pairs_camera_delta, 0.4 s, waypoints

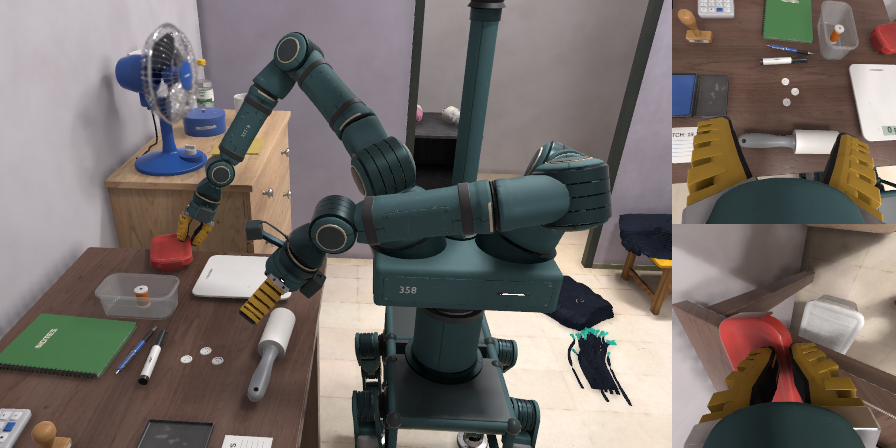R -380 35 1370, -46 86 21, 84 34 41, 9. L -125 119 879, -63 61 49, 23 -45 86, 80. Camera 691, 1 -89 -46

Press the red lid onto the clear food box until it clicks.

R: position x=+0 y=-19 z=-11 rotation rx=+0.2 ry=+0.3 rz=-0.6 grip=-4 | L: position x=+0 y=+0 z=+0 grip=-1
